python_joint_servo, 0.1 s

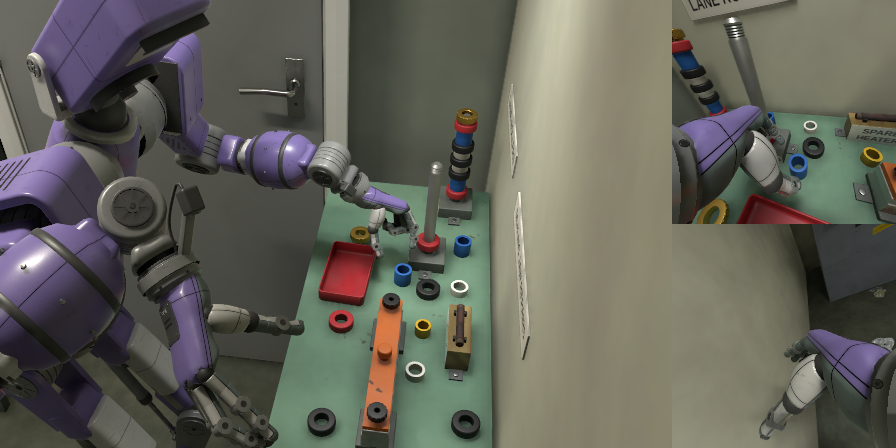R joints 42 94 14 144 64 -106 162, 396 -376 1258, 85 7 -52, -7 -97 -25, 96, tips 15 -12 123, 21 106 124, 4 106 125, -13 107 122. L joints 17 37 -4 114 23 -60 59, 479 281 859, 23 -37 -90, -86 -51 -1, 37, tips 15 -11 124, 15 -83 126, 6 -44 74, -10 -40 66. Torso joints 472. Base. Camera 519 -823 1852, -11 75 -65, 99 15 0
right.servo_j([0.731, 1.639, 0.242, 2.509, 1.109, -1.842, 2.829])
right.gripper.move(0.096)
right.move_thumb(0.015, -0.012, 0.123)
right.move_index(0.021, 0.106, 0.124)
right.move_middle(0.004, 0.106, 0.125)
right.move_ring(-0.013, 0.107, 0.122)
left.servo_j([0.290, 0.652, -0.071, 1.984, 0.399, -1.055, 1.038])
left.gripper.move(0.037)
left.move_thumb(0.015, -0.011, 0.124)
left.move_index(0.015, -0.083, 0.126)
left.move_middle(0.006, -0.044, 0.074)
left.move_ring(-0.010, -0.040, 0.066)
torso.move(0.472)
base.move(0.000, 0.000, 0.000)

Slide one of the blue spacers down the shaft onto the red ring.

right.servo_j([0.733, 1.638, 0.243, 2.510, 1.109, -1.845, 2.829])
left.servo_j([0.373, 0.661, -0.152, 1.907, 0.435, -1.035, 0.984])
left.gripper.move(0.034)
left.move_thumb(0.015, -0.013, 0.124)
left.move_index(0.015, -0.082, 0.126)
left.move_ring(-0.010, -0.040, 0.065)
